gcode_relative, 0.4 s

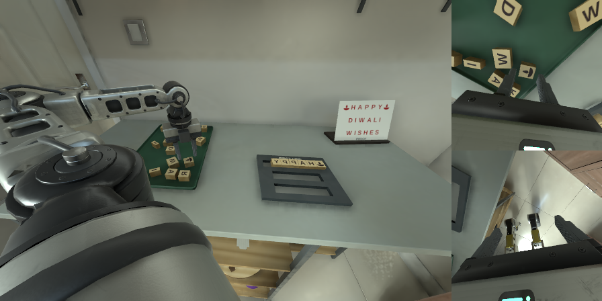R 386 -116 184, 0 0 -100, 0 -100 0, 110. L 244 486 56, 0 0 -100, 96 -28 0, 44. Base. Head 52 37. Camera 93 68 393, 49 63 -61, 79 -62 0

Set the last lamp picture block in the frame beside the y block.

T2 G91 G1 X-0.3 Y0.2 Z-17.9 A0.0 B0.0 C-0.4 S43.9
